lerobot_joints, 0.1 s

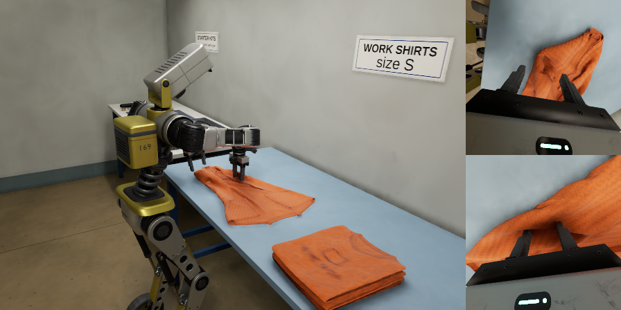R joints 80 -2 -105 60 -92 73 66, 480 42 19, -1 0 -100, -3 -100 0, 50. L joints 60 53 -81 139 55 -90 0, 310 160 80, 20 -2 -98, 97 12 19, 69. Torso joints 419. Base. Camera -541 -1208 724, 58 74 -34, 79 -61 2
{"right_j1.pos": 79.8, "right_j2.pos": -1.7, "right_j3.pos": -104.7, "right_j4.pos": 60.3, "right_j5.pos": -91.7, "right_j6.pos": 72.9, "right_j7.pos": 65.5, "right_grip.pos": 46, "left_j1.pos": 59.7, "left_j2.pos": 53.2, "left_j3.pos": -81.2, "left_j4.pos": 138.9, "left_j5.pos": 55.3, "left_j6.pos": -90.4, "left_j7.pos": 0.1, "left_grip.pos": 63, "t1.pos": 418.8, "forward.pos": 0.0, "left.pos": 0.0, "turn_left.pos": 0.0}

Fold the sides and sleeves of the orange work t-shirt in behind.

{"right_j1.pos": 79.4, "right_j2.pos": -1.9, "right_j3.pos": -104.9, "right_j4.pos": 59.7, "right_j5.pos": -91.9, "right_j6.pos": 72.7, "right_j7.pos": 65.3, "right_grip.pos": 46, "left_j1.pos": 59.5, "left_j2.pos": 51.7, "left_j3.pos": -79.0, "left_j4.pos": 136.3, "left_j5.pos": 56.9, "left_j6.pos": -91.5, "left_j7.pos": 6.9, "left_grip.pos": 63, "t1.pos": 418.6, "forward.pos": 0.0, "left.pos": 0.0, "turn_left.pos": 0.0}
